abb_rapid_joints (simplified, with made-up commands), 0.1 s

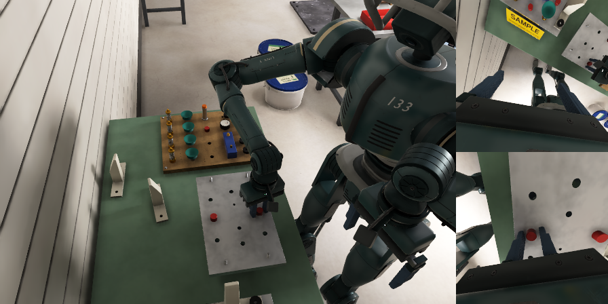R joints 72 27 -97 113 -111 83 -2, 347 -54 80, 0 0 -100, 100 0 0, 29. L joints 106 68 -77 129 -67 107 -115, 315 259 353, 0 0 -100, 0 -100 0, 110. Torso joints 487. Base. Camera 675 425 902, -30 -63 -72, -91 41 2
T_ROB_R: MoveAbsJ [71.9,26.6,-97.0,112.9,-111.1,82.8,-1.6], v10, fine, tool0;
T_ROB_R: g_MoveTo 29.5;
T_ROB_L: MoveAbsJ [106.1,68.1,-77.3,128.8,-67.2,107.0,-115.0], v10, fine, tool0;
T_ROB_L: g_MoveTo 110.0;
Set_torso [487.2];
Set_base [0.0,0.0,0.0];

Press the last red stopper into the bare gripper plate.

T_ROB_R: MoveAbsJ [71.8,26.5,-97.1,112.8,-111.1,82.8,-1.7], v10, fine, tool0;
T_ROB_R: g_MoveTo 29.7;
Set_base [0.0,0.1,0.0];
